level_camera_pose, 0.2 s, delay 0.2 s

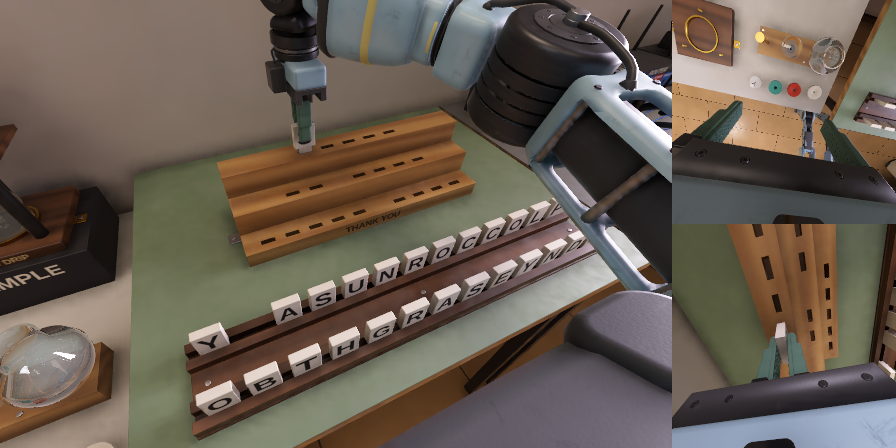R -57 270 481, -1 100 0, 40 1 -92, 11. L -463 174 20, 0 100 0, 91 0 41, 110. Base. Head -24 46. Camera 1291, 0 72 69, 100 0 0
R486567370499600500540501408011 L384543255500600500591500541110 B500500500 E500500

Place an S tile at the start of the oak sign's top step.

R486571370499600500540501408000
